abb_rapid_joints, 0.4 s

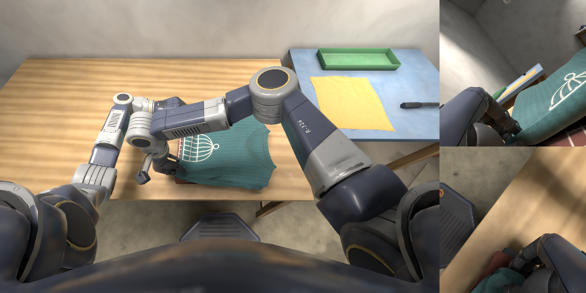R joints -23 80 -101 69 84 -79 5, 306 133 862, -2 -65 -76, 2 76 -65, 3, tips 14 42 123, 20 60 125, 4 60 126, -12 54 120, -27 56 109. L joints 35 42 -45 46 106 -89 -100, 524 124 863, 3 -65 -76, -4 76 -65, 2, tips 16 -34 123, 21 -51 126, 3 -50 127, -13 -47 122, -27 -49 110. Torso joints 594. Base. Head 0 62. Camera 98 1 1436, 47 0 -88, 0 -100 0
T_ROB_R: MoveAbsJ [-23.3,79.7,-100.9,68.9,84.4,-79.4,5.4], vmax, fine, tool0;
T_ROB_R: g_MoveTo 3.5;
T_ROB_R: Set_thumb [13.5,41.6,122.9];
T_ROB_R: Set_index [20.1,60.0,125.2];
T_ROB_R: Set_middle [3.7,60.1,125.5];
T_ROB_R: Set_ring [-12.1,53.8,120.5];
T_ROB_R: Set_little [-27.2,56.4,109.1];
T_ROB_L: MoveAbsJ [35.3,42.3,-44.9,46.3,105.9,-89.3,-99.7], vmax, fine, tool0;
T_ROB_L: g_MoveTo 1.7;
T_ROB_L: Set_thumb [15.7,-33.6,123.5];
T_ROB_L: Set_index [20.9,-51.1,125.9];
T_ROB_L: Set_middle [2.7,-49.7,126.6];
T_ROB_L: Set_ring [-12.8,-46.7,121.7];
T_ROB_L: Set_little [-27.2,-49.0,109.6];
Set_torso [593.5];
Set_base [0.0,0.0,0.0];
Set_head [-0.1,61.9];

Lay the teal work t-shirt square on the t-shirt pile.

T_ROB_R: MoveAbsJ [-23.6,79.6,-100.9,68.4,84.4,-79.3,5.3], vmax, fine, tool0;
T_ROB_R: g_MoveTo 0.5;
T_ROB_R: Set_thumb [19.6,71.0,107.1];
T_ROB_R: Set_index [19.8,42.3,118.1];
T_ROB_R: Set_middle [4.3,49.5,120.7];
T_ROB_R: Set_ring [-12.1,51.8,119.9];
T_ROB_R: Set_little [-27.2,56.4,109.2];
T_ROB_L: MoveAbsJ [35.4,42.5,-44.9,45.9,105.8,-89.5,-99.8], vmax, fine, tool0;
T_ROB_L: g_MoveTo 0.5;
T_ROB_L: Set_thumb [19.0,-66.1,107.9];
T_ROB_L: Set_index [18.7,-28.7,115.2];
T_ROB_L: Set_middle [5.0,-37.3,119.8];
T_ROB_L: Set_ring [-12.8,-46.6,121.7];
T_ROB_L: Set_little [-27.1,-49.4,109.6];
Set_base [0.0,0.1,0.0];
